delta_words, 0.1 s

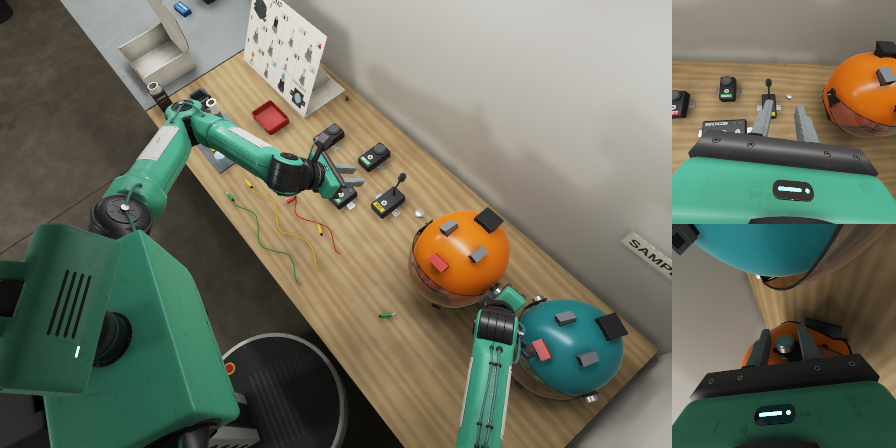R 277 1047 313, 32 77 55, -61 61 -50, 39. L -62 904 591, 68 65 34, 45 0 -90, 33. Base. Camera 1205, -11 89 45, 99 12 0

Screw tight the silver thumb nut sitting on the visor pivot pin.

R left 1 away 2 tipaway 12 tipright 15 L down 1 away 1 B500500500
